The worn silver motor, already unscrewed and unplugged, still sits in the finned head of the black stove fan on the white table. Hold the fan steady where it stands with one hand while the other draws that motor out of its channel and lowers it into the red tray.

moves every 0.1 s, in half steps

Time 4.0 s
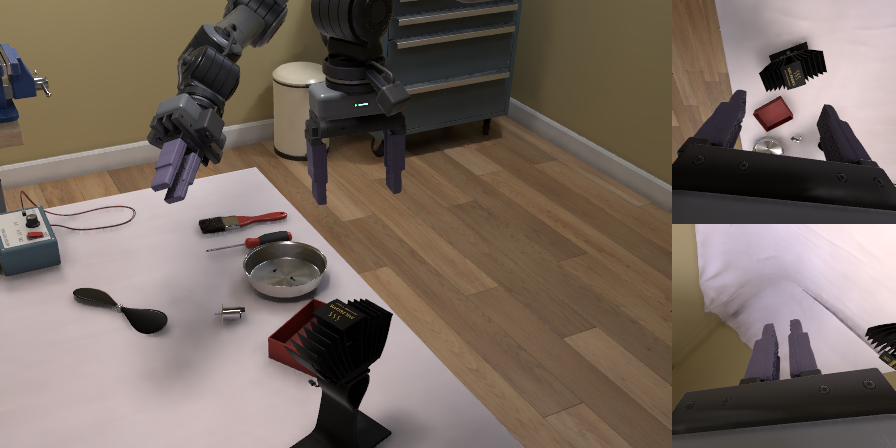C530 R446633492485539409552581527016e462615631 L506622472505600495404504471080e552506447

R559496475482448526500 L498492513501546496500
R562494478480446524500 L498490515503546495500e492498502
R565494479479446521500 L498488513503548495500e496508495
R568496483478446517500 L499490513501548496500e494502500
R571496486475444514500 L499492513501548496500
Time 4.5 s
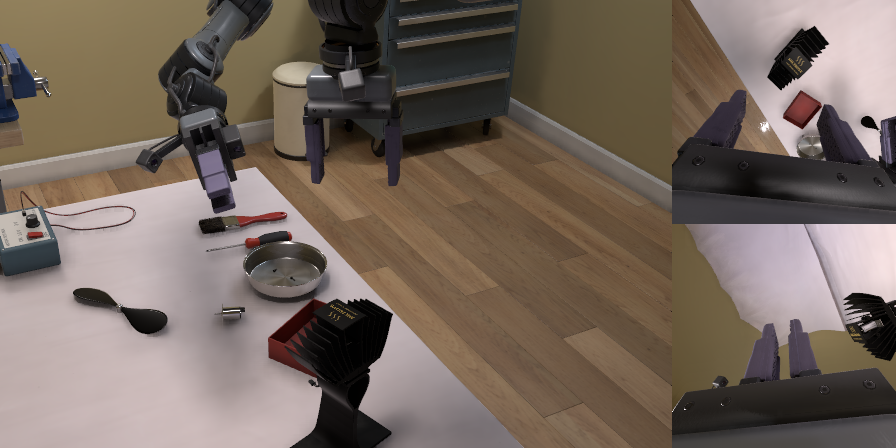C530 R466632486532520407516595526016e456610626 L506619476507600493403508522080e550505448

R570496490472446512500 L498492515503548495500
R571496492473448506500 L498490515503546495500e494504500
R569496495473450501500 L499490513503546495500e496512495
R556494498477458498500 L499490513503548495500e492500502
R540494501480470497500 L498490513503544495500e488490510
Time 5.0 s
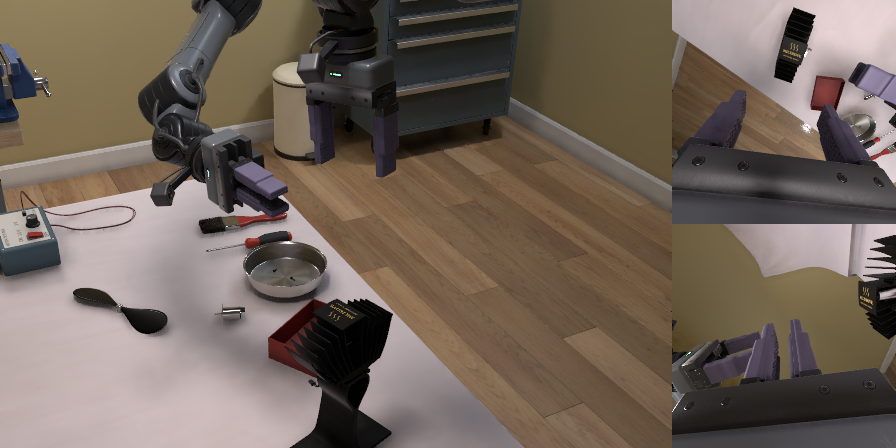C530 R484631484569501428505600506016e452603609 L505616480508599492423512563080e548505449

R521498500489484499500 L498494509501526496500e493494504
Le497496503
hold
hold
R500502500 L500504500
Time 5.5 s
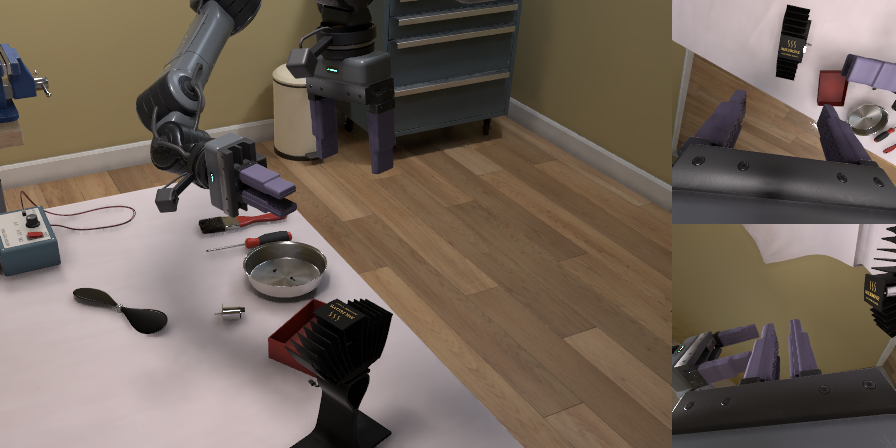C530 R485631484572499431505600503016e452602605 L505616481509599491428513569080e546504450

R500510500e501512502 L500512500e503514497
R500522500e501526502 L500522500e504526499
R501534502e500536500 L500534500e504534499
R500542500e502540499 L500542500e500540500
R500552500e503542497 L500552500e496546499
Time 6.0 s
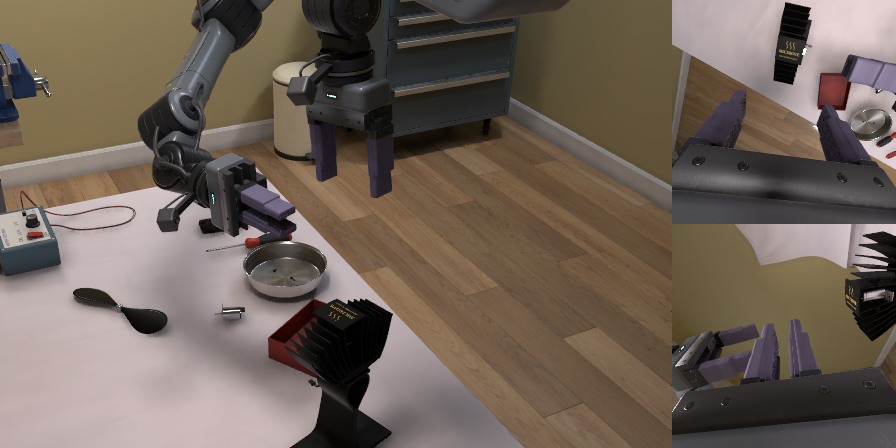C530 R485640484572499431505600503016e453609605 L505625481509599491428513569080e546511449

R502550499e503542497 L500550500e496546499
R500544500e502540499 L500544500e500542500
R498540501e500540500 L500540500e502540499
R498540501e500540500 L500540500e502540499
R500540500e500540500 L500540500e502540499
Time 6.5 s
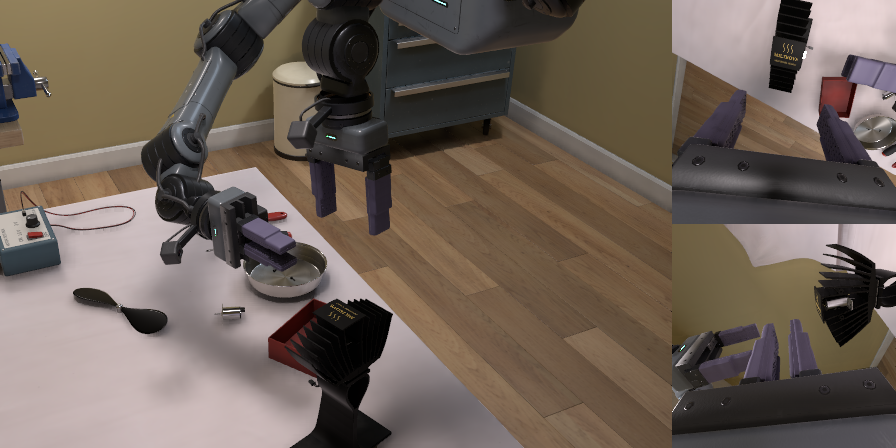C530 R485652484572498431505600503016e453621604 L505637481509599491428513569080e545523449

R500542500e500540500 L500540500e502540499
R500542500e500540500 L500540500e502540499
R500538500e500540500 L500540500e502538499
R500536500e500540500 L500538500e502538501
R500538500e500540500 L498538501e504538501
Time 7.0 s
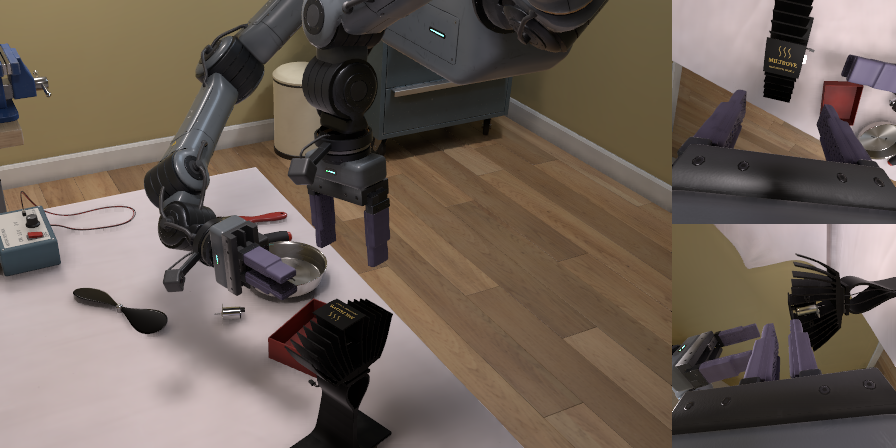C530 R485663484572498431505600503016e453632604 L505648481509599491428513569080e545535449

R500540500e500540500 L498540501e502540499
R500540500e500540500 L500540500e502540499
R500538500e498540501 L500538500e504538499
R500530500e497540503 L500530500e509536502
R500518500e497528503 L500518500e508524500
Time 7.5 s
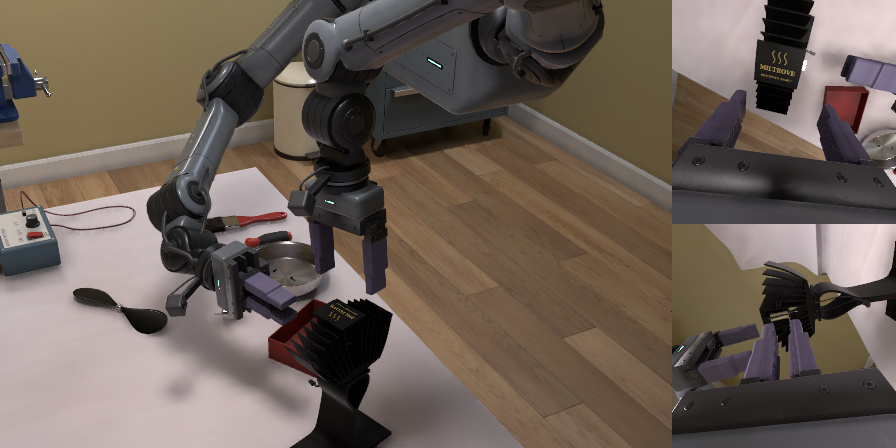C530 R485673484572499431505600503016e453643605 L505658481509599491428513569080e546546449

R500506500 Le504508499
hold
L500502500
hold
hold
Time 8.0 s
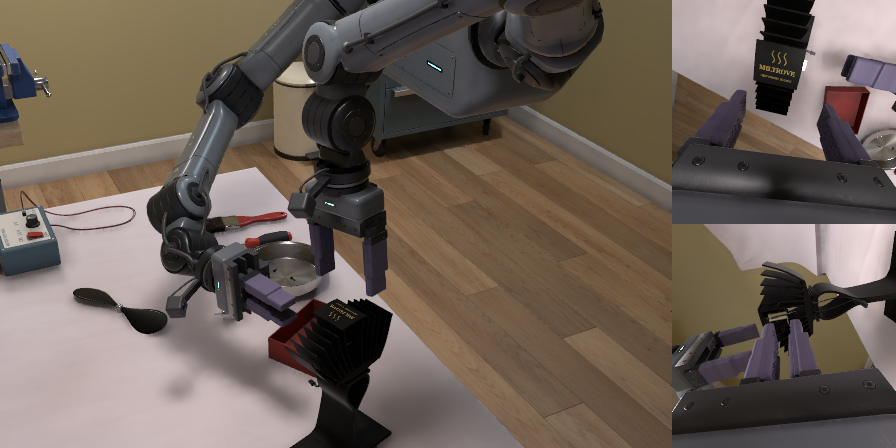C530 R485673484572499431505600503016e452645605 L505658481509599491428513569080e546547449

R509502495 L512514497502500501492
R518502491 L521528494
R526502488499500498500 L524540495
R525502486 L517546495
R523502487 L511546495
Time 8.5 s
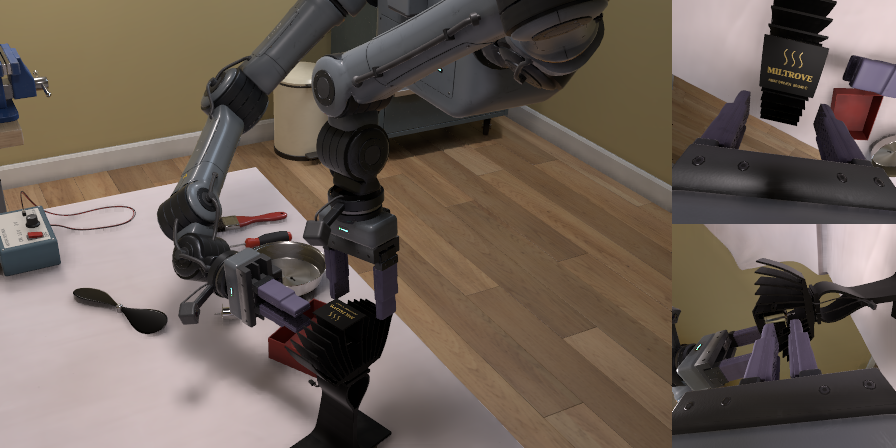C530 R491674481572498431506600503016e455646603 L510668480509599492428512569072e547552447

R519500488 L507540496500500500490
R514500490 L504530499
R510500493502500499500 L502522499
L499512498
R501500498
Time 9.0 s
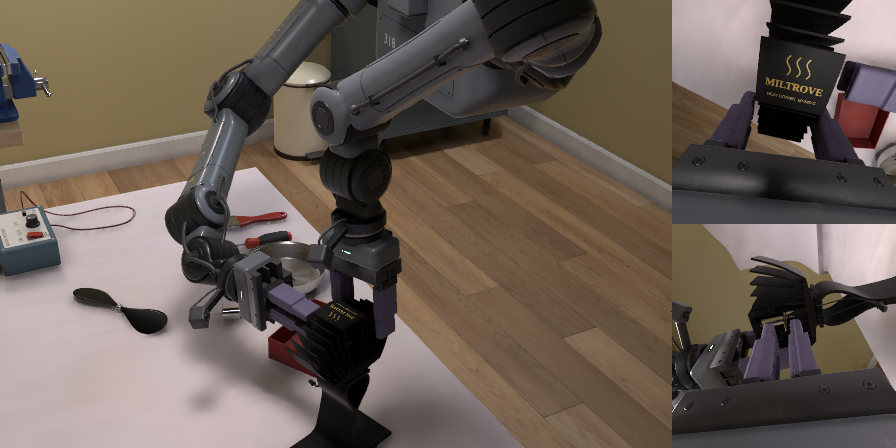C530 R494674479572498431506600503016e456647601 L511674479509599492428512569062e544556445

hold
R500500500 L500500500500500500460
L500500500500500500460
L500500500500500500460
hold
L500500500500500500460
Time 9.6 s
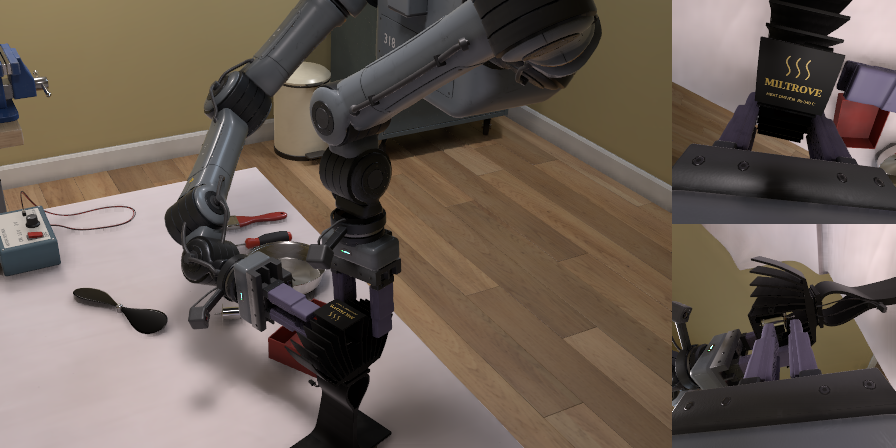C530 R494674479572498431506600503016e456647601 L511674479509599492428512569049e544556445

L500500500500500500460
L500500500500500500490
L500500500500500500490
L500500500500500500490
hold
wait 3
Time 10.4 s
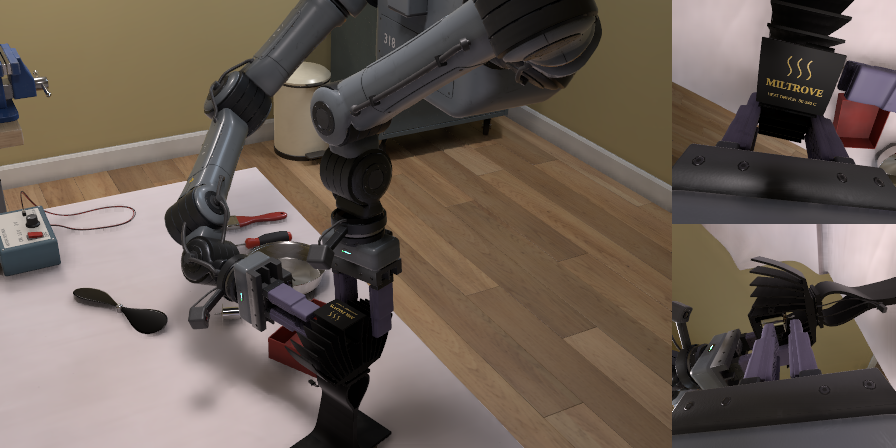C530 R494674479572498431506600503016e456647601 L511674479509599492428512569049e544556445

R509500493
R515500485
R516500485
R513502486
R511502488
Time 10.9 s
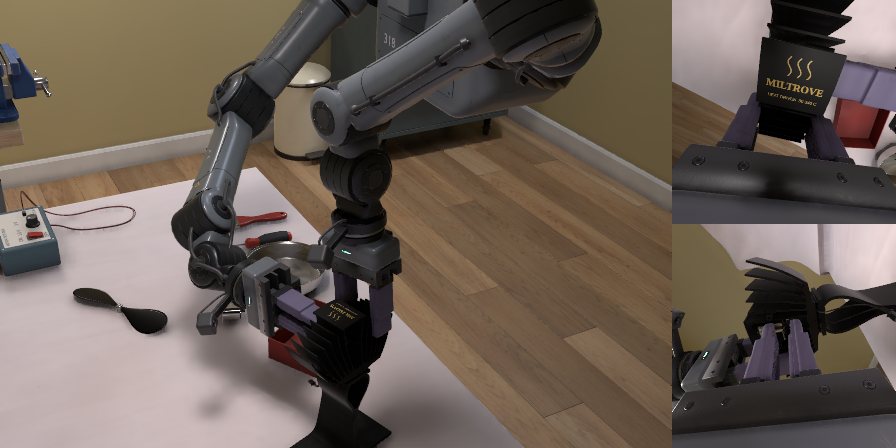C530 R498674476572498431506600503016e458647598 L511674479509599492428512569049e544556445

R510500491
hold
hold
R502500499500500500484
hold
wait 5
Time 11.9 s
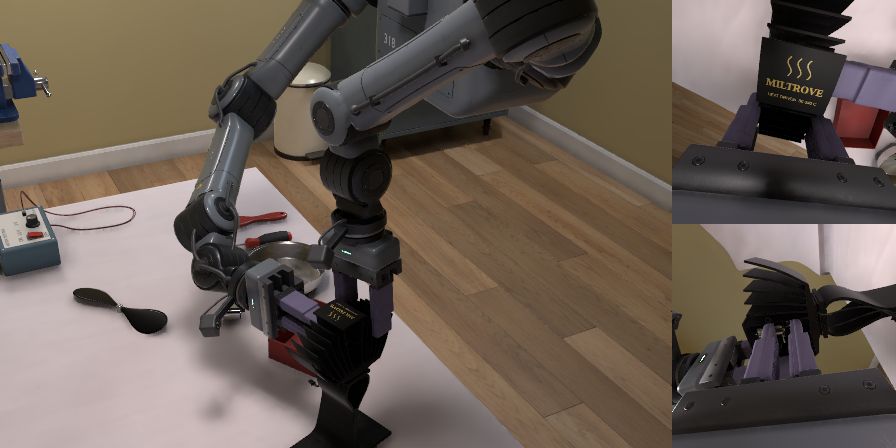C530 R498673475572497431506600503011e459647597 L511674479509599492428512569049e544556445

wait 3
R500500500
R498500501 L502500499499498498500
R497500503 L503500497498496499500
R495500504 L505500496498494499500
R493502506 L507500494497492497500
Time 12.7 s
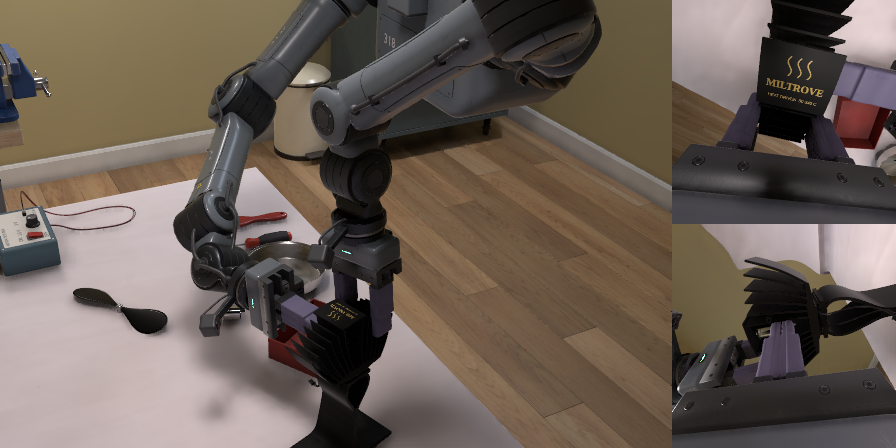C530 R498674475572498431506600503000e458647597 L511674479509599492428512568049e544556445

R491502507 L508500491497492497500
R488502510 L509500489497492497500
R486502510 L511500488497490497500
R485502513 L511500487494488495500
R483502513 L513500486
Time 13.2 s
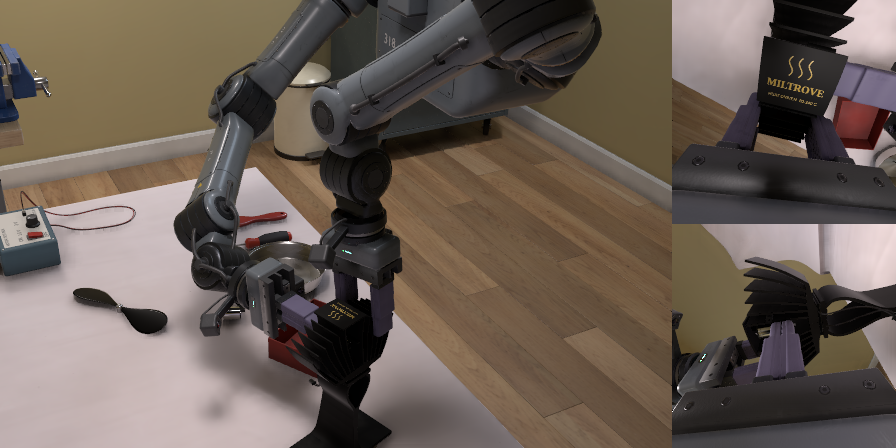C530 R498674476572498431506600503000e458647597 L511674479509599492427512567049e543556446

L512500484494488495500
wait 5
R481502514
hold
hold
L514502483
hold
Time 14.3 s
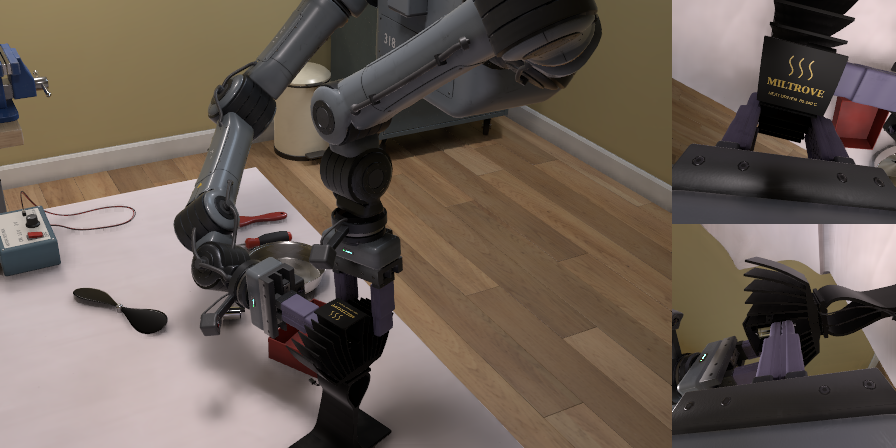C530 R499674476572498431506600503000e458647597 L511674479509599492426512567049e544556446

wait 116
R481502514
hold
hold
hold
hold
hold
hold
hold
hold
hold
hold
hold
hold
hold
hold
hold
hold
hold
hold
hold
hold
hold
hold
hold
hold
hold
hold
hold
hold
hold
hold
hold
hold
hold
hold
hold
hold
hold
hold
hold
hold
hold
hold
hold
hold
hold
hold
hold
hold
hold
hold
hold
hold
hold
hold
hold
hold
hold
hold
hold
hold
hold
hold
hold
hold
hold
hold
hold
hold
hold
hold
hold
hold
R481502514
hold
hold
hold
hold
hold
hold
hold
hold
hold
hold
hold
hold
hold
hold
hold
hold
hold
hold
hold
hold
hold
hold
hold
hold
hold
hold
hold
hold
hold
hold
hold
hold
hold
hold
hold
hold
hold
R479502514
hold
hold
hold
hold
hold
hold
hold
hold
hold
hold
hold
hold
hold
hold
hold
hold
hold
hold
hold
hold
hold
hold
hold
hold
hold
hold
hold
hold
hold
hold
hold
hold
hold
hold
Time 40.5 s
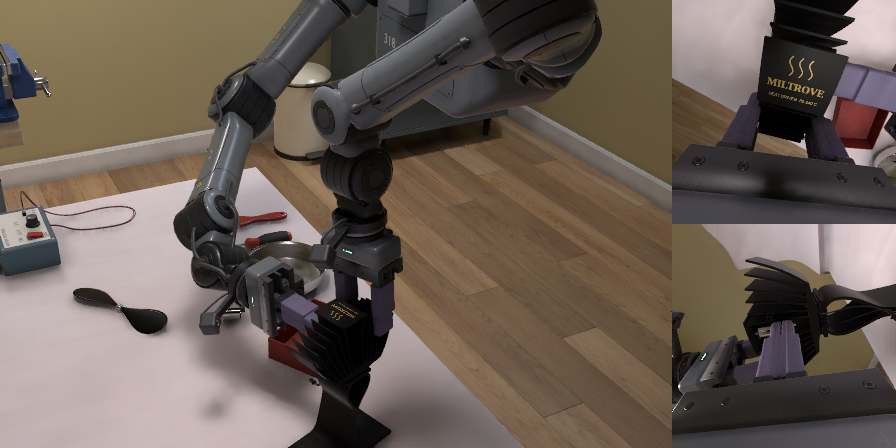C530 R498674476572498431506600503000e458647598 L511674479509599492426512567049e544556445

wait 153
R481504514
hold
hold
hold
hold
hold
hold
hold
hold
hold
hold
hold
hold
hold
hold
hold
hold
hold
hold
hold
hold
hold
hold
hold
hold
hold
hold
hold
hold
hold
hold
hold
hold
hold
hold
hold
hold
hold
hold
hold
hold
hold
hold
hold
hold
hold
hold
hold
hold
hold
hold
hold
hold
hold
hold
hold
hold
hold
hold
hold
hold
hold
hold
hold
hold
hold
hold
hold
hold
hold
hold
R481504514
hold
hold
hold
hold
hold
hold
hold
hold
hold
hold
hold
hold
hold
hold
hold
hold
hold
hold
hold
hold
hold
hold
hold
hold
hold
hold
hold
hold
hold
hold
hold
hold
hold
hold
hold
hold
hold
hold
hold
hold
hold
hold
hold
hold
hold
hold
hold
hold
hold
hold
hold
hold
hold
hold
hold
R481504514
hold
hold
hold
hold
hold
hold
hold
hold
hold
hold
hold
hold
hold
hold
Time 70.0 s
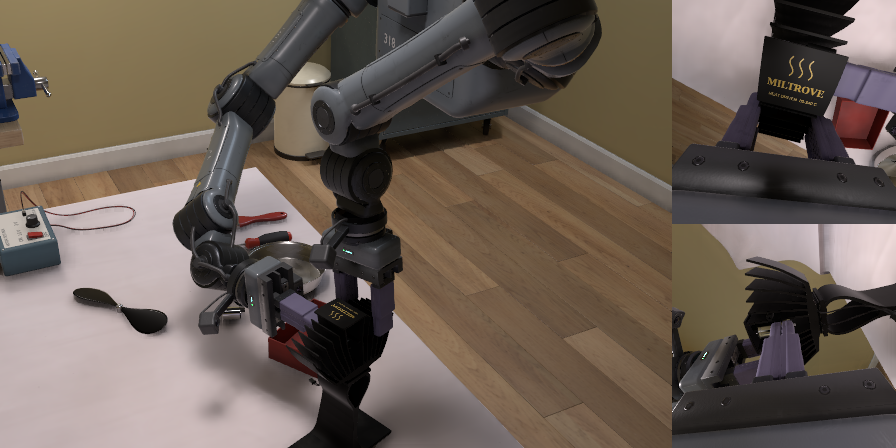C530 R498674476572498431506600503000e458647598 L511674479509599492426512567049e544556446

hold
hold
hold
hold
hold
hold
hold
hold
hold
hold
hold
hold
hold
hold
hold
hold
hold
hold
hold
hold
hold
hold
hold
hold
hold
hold
hold
hold
hold
hold
hold
hold
hold
hold
hold
hold
hold
hold
hold
hold
R479504514
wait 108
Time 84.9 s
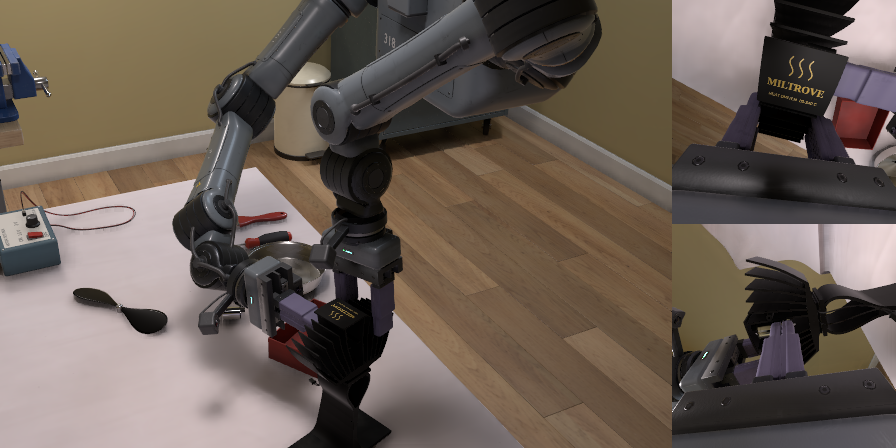C530 R498674476572498431506600503000e458647598 L511674479509599492426512567049e544556446

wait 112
R481502514499500498500
hold
hold
hold
hold
hold
hold
hold
hold
hold
hold
hold
hold
hold
hold
hold
hold
hold
hold
hold
hold
hold
hold
hold
hold
hold
hold
hold
hold
hold
hold
hold
hold
hold
hold
hold
hold
hold
hold
hold
hold
hold
hold
hold
hold
hold
hold
hold
hold
hold
hold
hold
hold
hold
hold
hold
hold
hold
hold
hold
hold
hold
hold
hold
hold
hold
hold
hold
hold
hold
hold
hold
hold
hold
hold
hold
hold
hold
hold
hold
hold
hold
R481502514
hold
hold
hold
hold
hold
hold
hold
hold
hold
hold
hold
hold
hold
hold
hold
hold
hold
hold
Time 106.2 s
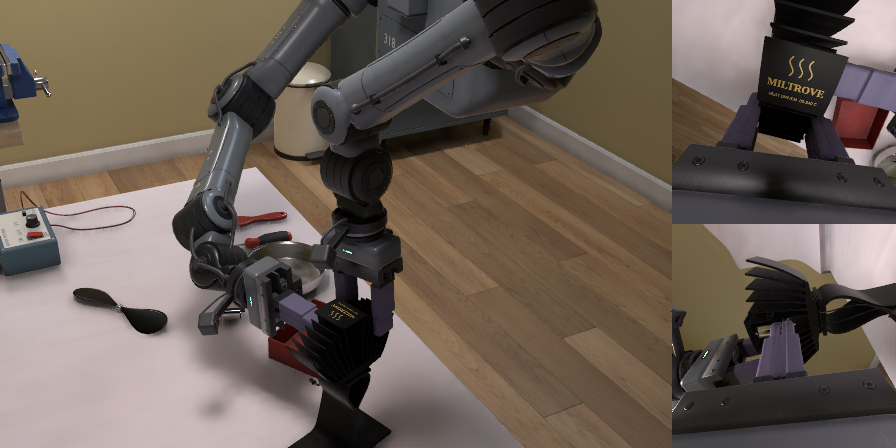C530 R498674477572497431507600503000e458647598 L511674479509599492426512567049e544556445

hold
hold
hold
hold
hold
hold
hold
hold
hold
hold
hold
hold
hold
hold
hold
hold
hold
hold
hold
hold
hold
hold
hold
hold
hold
hold
hold
hold
hold
hold
hold
hold
hold
hold
hold
hold
hold
hold
hold
hold
hold
hold
hold
hold
hold
hold
hold
hold
R481502514
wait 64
L512502484
hold
hold
hold
hold
hold
hold
hold
R481502514
R481502514498500499500
hold
hold
hold
hold
hold
hold
hold
hold
hold
hold
hold
hold
hold
hold
hold
hold
hold
hold
hold
hold
hold
hold
hold
hold
hold
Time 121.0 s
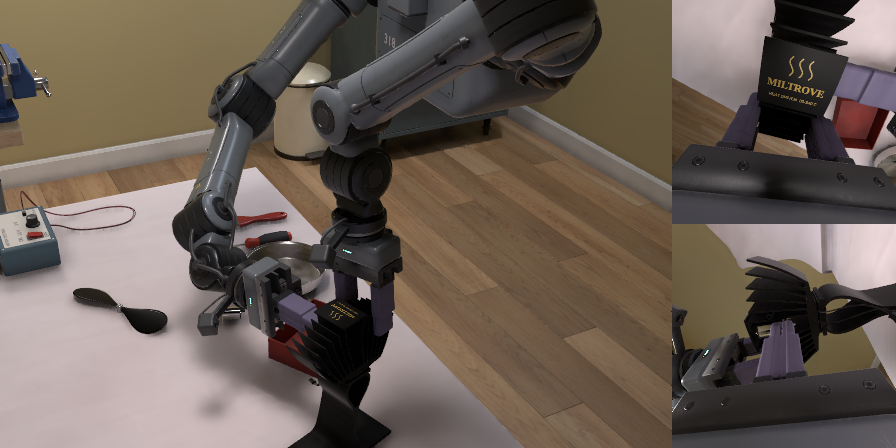C530 R497674477572496431507600502000e458647598 L511674479509599492426512566049e544556446

hold
hold
hold
hold
hold
hold
hold
hold
hold
hold
hold
R481502514
hold
hold
hold
hold
hold
hold
hold
hold
hold
hold
hold
hold
hold
hold
hold
hold
hold
hold
hold
hold
hold
hold
hold
hold
hold
hold
hold
hold
hold
hold
hold
hold
hold
hold
hold
hold
R479502514
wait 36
R481502514500502500500
hold
hold
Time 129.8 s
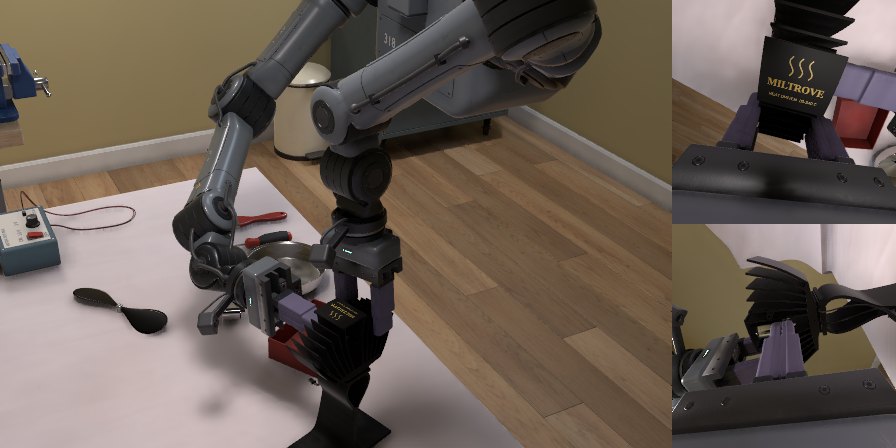C530 R497674477572496431507600502000e458647598 L511674479509599492426512567049e544556446

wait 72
R481502514
hold
hold
hold
hold
hold
hold
hold
hold
hold
hold
hold
hold
hold
hold
hold
hold
hold
hold
hold
hold
hold
hold
hold
hold
hold
hold
hold
hold
hold
hold
hold
hold
hold
hold
R481504514
hold
hold
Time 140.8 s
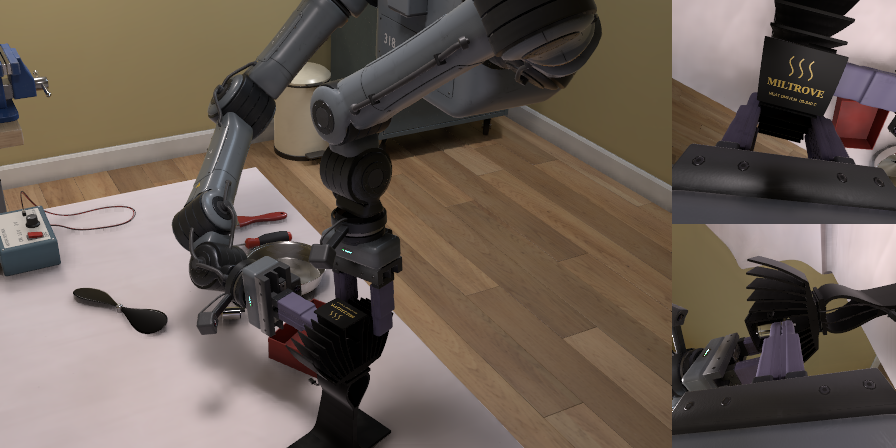C530 R497674477572496431507600502000e458647599 L511674479509599492426512567049e544556446

hold
hold
hold
hold
hold
hold
hold
hold
hold
hold
hold
hold
hold
hold
hold
hold
hold
hold
hold
hold
hold
hold
hold
hold
hold
hold
hold
hold
hold
hold
hold
hold
hold
hold
hold
hold
hold
hold
hold
hold
hold
hold
hold
hold
hold
hold
hold
hold
hold
hold
hold
hold
hold
hold
hold
hold
hold
hold
hold
hold
hold
hold
hold
hold
hold
hold
hold
hold
hold
hold
hold
R481504514
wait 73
R481504514
hold
hold
hold
hold
hold
hold
hold
hold
hold
hold
hold
hold
hold
hold
hold
hold
hold
hold
hold
hold
hold
hold
hold
hold
hold
hold
hold
hold
hold
hold
hold
hold
hold
hold
hold
hold
hold
hold
hold
hold
hold
hold
hold
hold
hold
hold
hold
hold
hold
hold
hold
hold
hold
hold
hold
hold
hold
hold
hold
hold
hold
R481502514
hold
hold
hold
hold
hold
hold
hold
hold
hold
hold
hold
hold
hold
hold
hold
hold
hold
hold
hold
hold
hold
hold
hold
hold
hold
hold
hold
hold
hold
hold
hold
hold
hold
hold
hold
hold
hold
hold
hold
hold
hold
hold
hold
hold
hold
hold
hold
hold
R481502514499500498500
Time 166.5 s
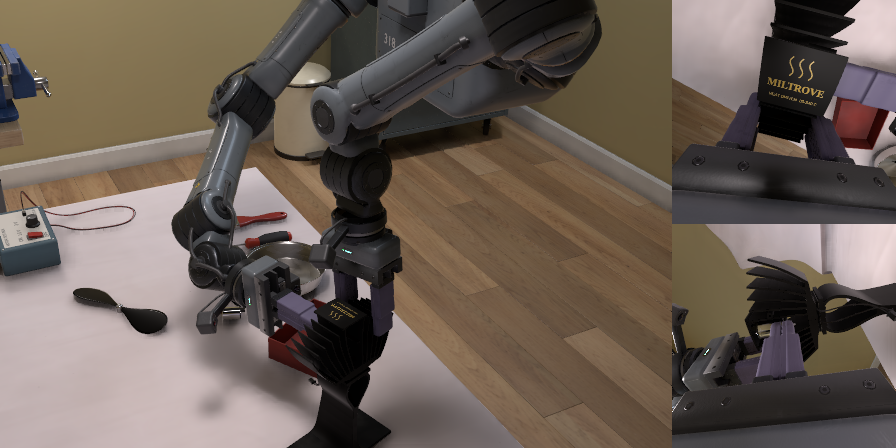C530 R497674477572496431507600502000e458647599 L511674479509599492426512567049e544556446

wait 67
R481502514
hold
hold
hold
hold
hold
hold
hold
R481502514499500498500
hold
hold
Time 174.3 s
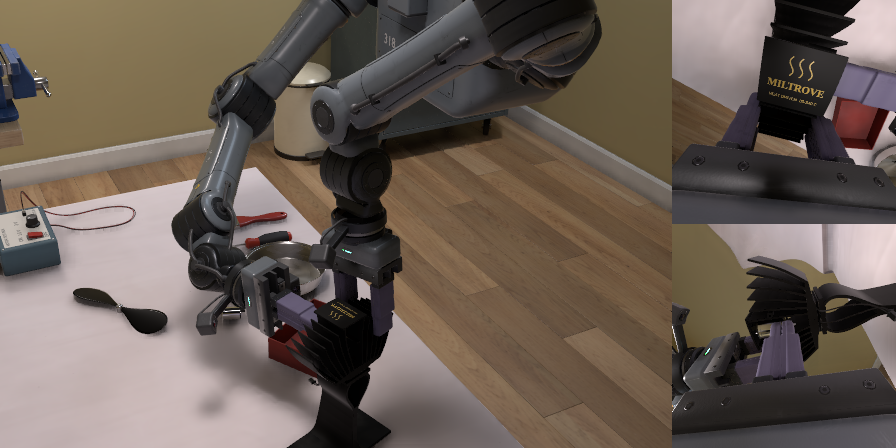C530 R497674477572495431508600501000e458647599 L511674479509599492426512567049e544556446

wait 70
R481504514
hold
hold
hold
hold
hold
hold
hold
hold
hold
hold
hold
hold
hold
hold
hold
hold
hold
hold
hold
hold
hold
hold
hold
hold
hold
hold
hold
hold
hold
hold
hold
hold
hold
hold
hold
hold
R481502514499500498500
hold
hold
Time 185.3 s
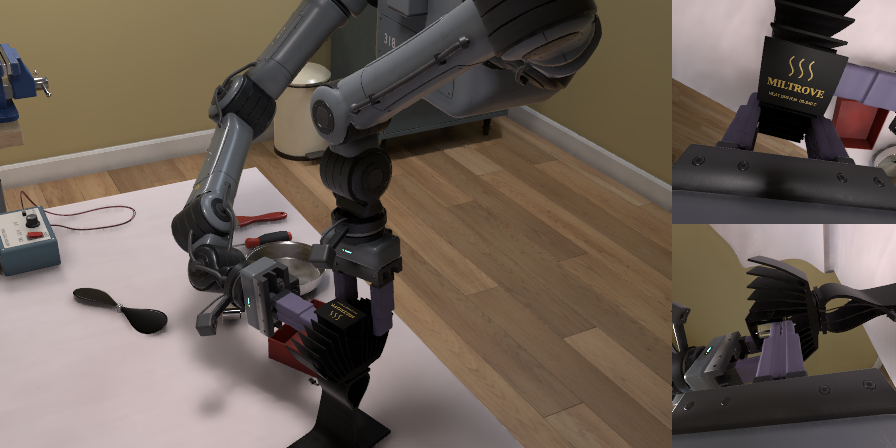C530 R497674477572494431508600501000e458648599 L511674479509599492426512567049e544556446

hold
hold
hold
hold
hold
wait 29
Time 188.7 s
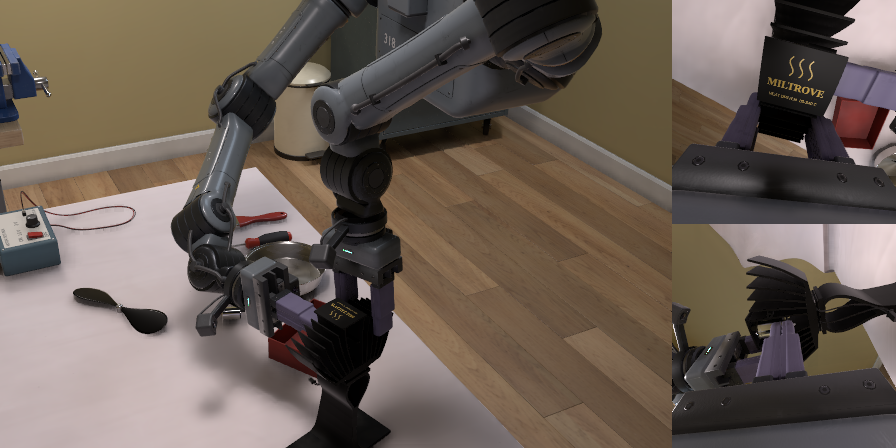C530 R497674477572494431509600501000e458647598 L511674479509599492427512567049e544556445

hold
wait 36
R481504514498502499500
hold
hold
R481502514500500500500
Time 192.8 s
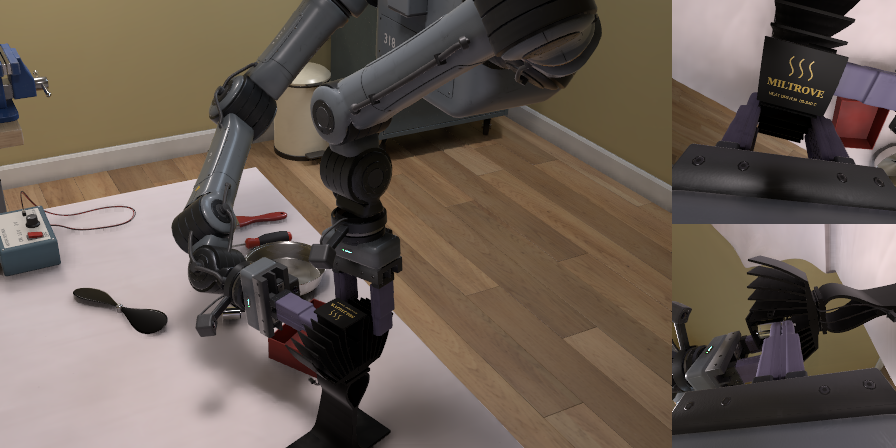C530 R496674478572493431509600500000e459648599 L511674479509599492427512567049e544556446

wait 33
R482504511
hold
hold
hold
hold
hold
hold
hold
hold
hold
hold
hold
hold
hold
hold
hold
hold
hold
hold
hold
L512502484
hold
hold
L512502484494490495500
hold
hold
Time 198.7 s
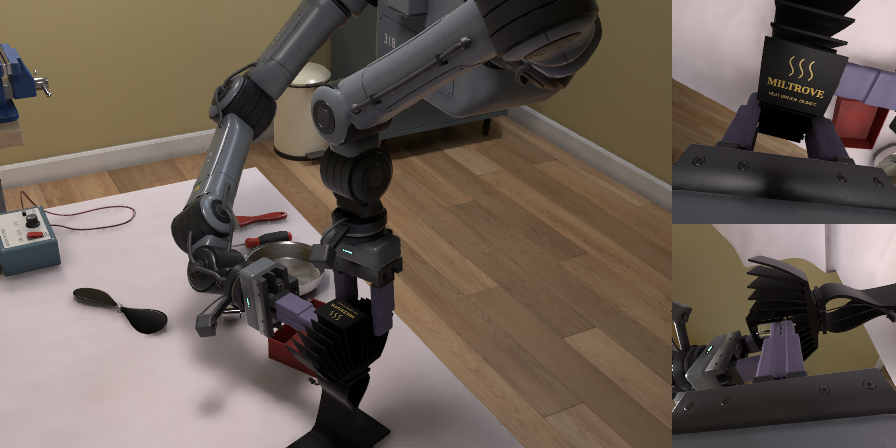C530 R496674478572493431509600500000e458648598 L511674479509599493426512567049e544556445

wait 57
R484504511 L511502487494492495500
R484504511499500498500
hold
hold
hold
hold
hold
hold
hold
hold
hold
hold
hold
hold
hold
hold
hold
hold
hold
hold
hold
hold
hold
hold
hold
hold
hold
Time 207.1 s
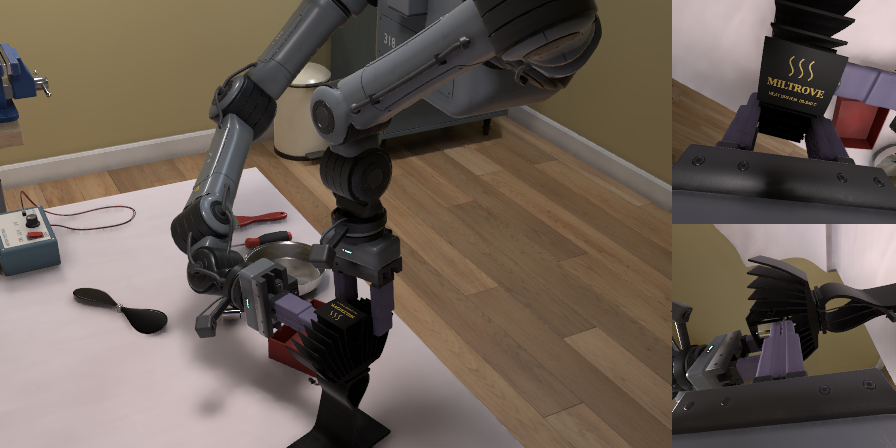C530 R496674478572493431510600500000e459648598 L511674479509599492426512567049e544556446

hold
hold
R486504510500502500500
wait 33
L509502487
R486504508499500498500
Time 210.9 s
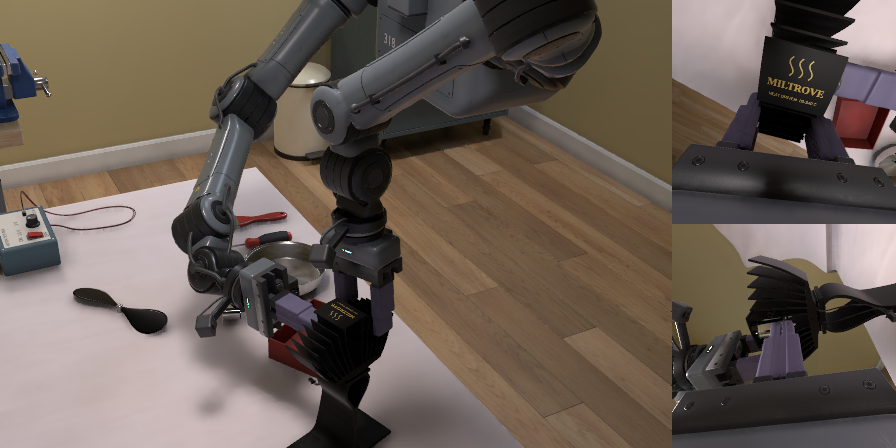C530 R496674478572493431510600499000e459648599 L511674479509599492427512567049e544556446

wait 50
R488502510
hold
hold
hold
hold
hold
hold
hold
hold
hold
hold
hold
L509502489497494497500
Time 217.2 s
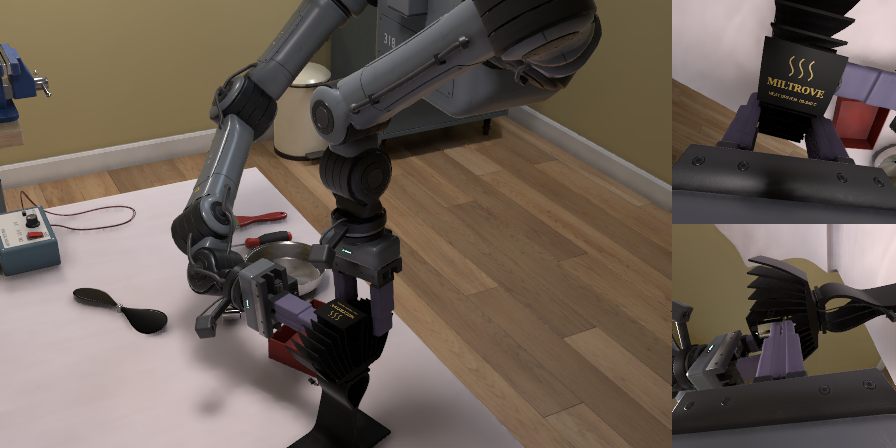C530 R496674478572492431510599499000e459648598 L511674479509599492426512567049e544556446

hold
R486502510500500500500
hold
hold
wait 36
R488504508497500497500
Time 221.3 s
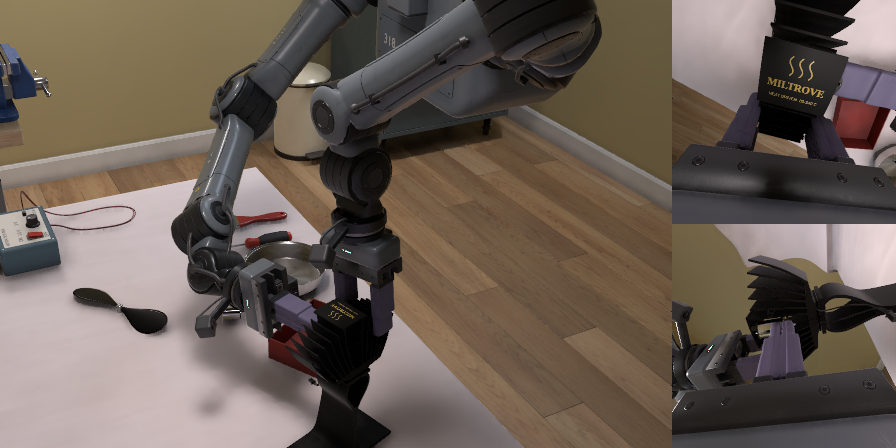C530 R496674478572492431510599499000e459648599 L511674479509599492427512567049e544556446

L507502490497494497500
hold
R490504507499500498500
hold
R490504507
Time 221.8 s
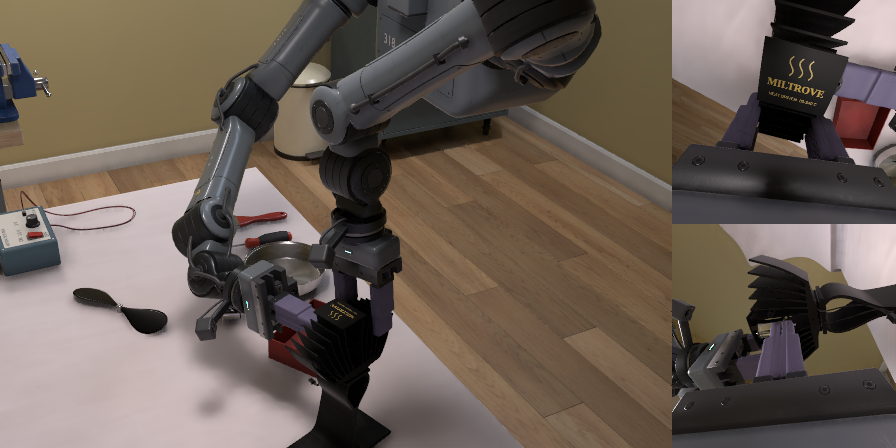C530 R496674478572489431512599497000e460648598 L511674479509599492427512567049e544556446

hold
hold
hold
hold
hold
hold
R490504507499500498500
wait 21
R488504510
hold
hold
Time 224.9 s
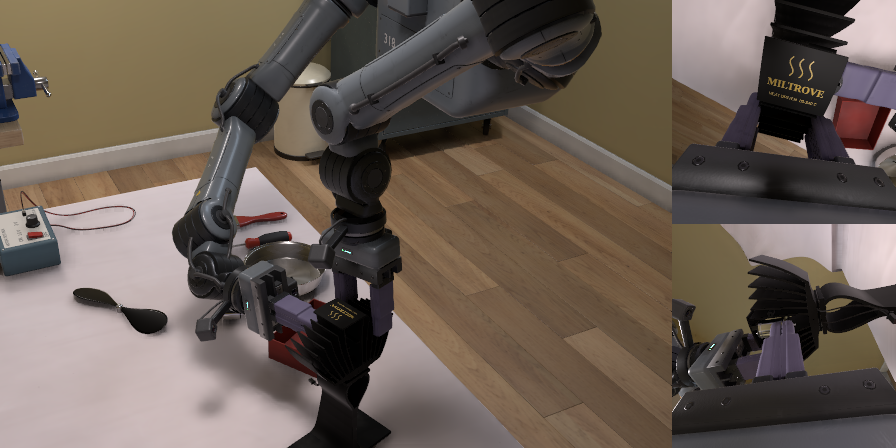C530 R496674478572489431512599497000e460648598 L511674479509599492427512567049e543556446

hold
hold
hold
hold
hold
hold
hold
R490504507499500498500
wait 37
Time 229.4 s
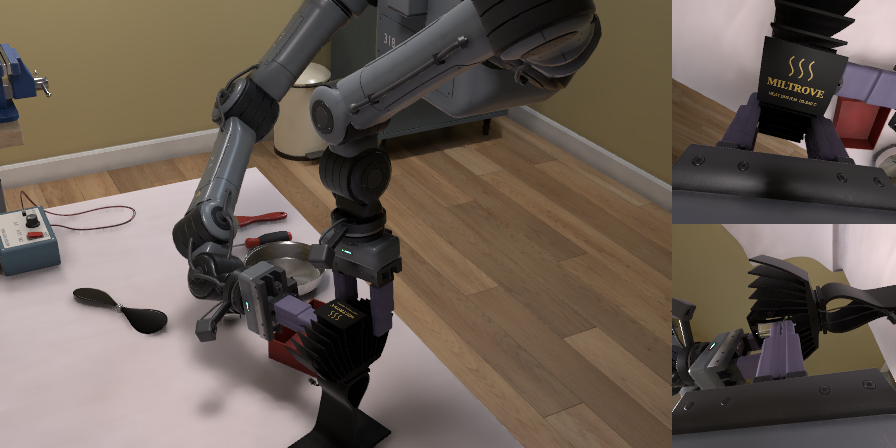C530 R496674478572488431513599496000e460648598 L511674479509599492427512567049e543556446

R490504507499500498500
hold
hold
hold
hold
hold
R488504510
hold
hold
hold
hold
hold
hold
hold
hold
hold
hold
hold
R490504507
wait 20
R488504510
hold
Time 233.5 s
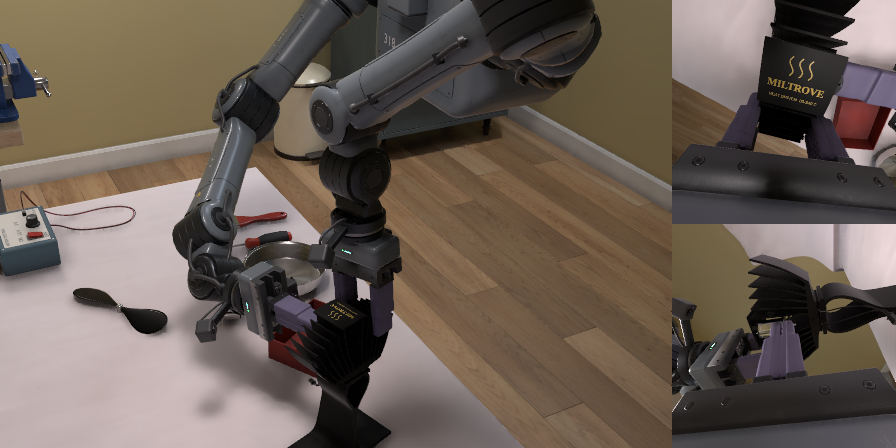C530 R496674478572488431513599496000e460649598 L511674479509599492427512567049e543556446

R488504510499500498500
hold
hold
hold
hold
hold
hold
hold
hold
hold
R490504507
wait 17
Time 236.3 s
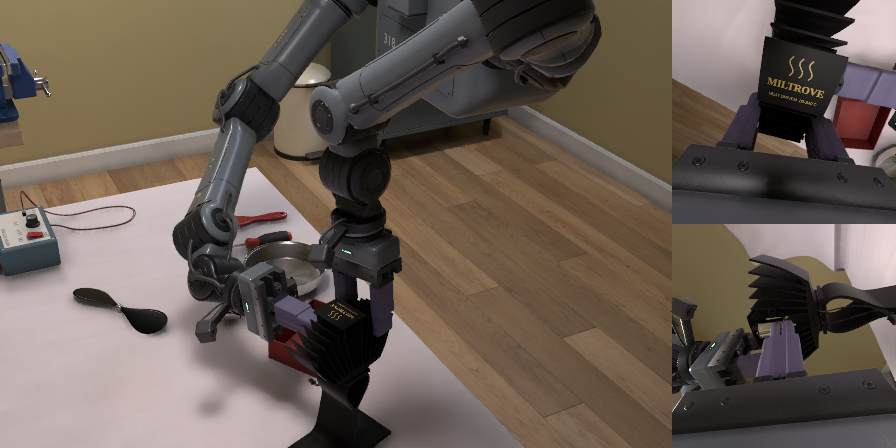C530 R496674478572487432514599495000e460649598 L511674479509599492427512567049e543556446

hold
hold
hold
hold
hold
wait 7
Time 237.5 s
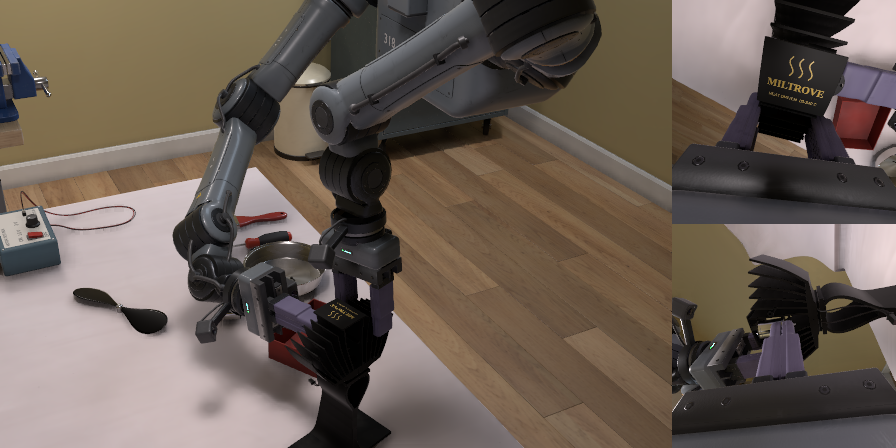C530 R496674478572487432514599495000e460649598 L511674479509599492427512567049e544556446

hold
hold
R490504509499500498500
R490504509499500496500
hold
R490504509499500498500
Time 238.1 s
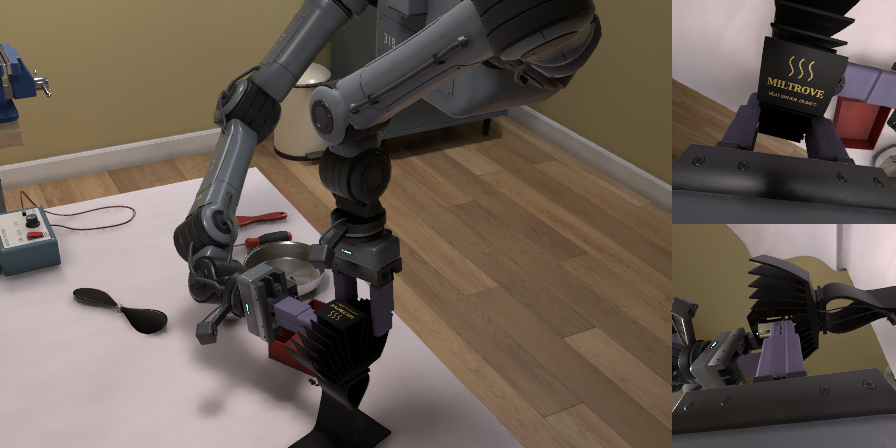C530 R496674478571485432515599494000e461649597 L511674479509599492427512567049e543556446

hold
hold
hold
hold
hold
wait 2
